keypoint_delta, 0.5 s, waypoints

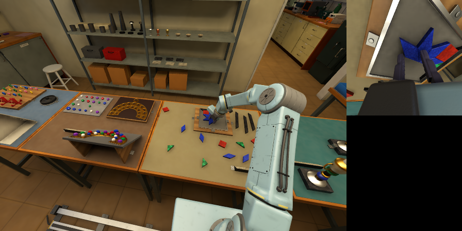R 272 665 611, -11 98 15, -57 -19 80, 32. Base. Camera 703, 0 71 71, 100 0 0

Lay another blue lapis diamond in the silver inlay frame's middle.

R346480479531496474512511473 B500500500
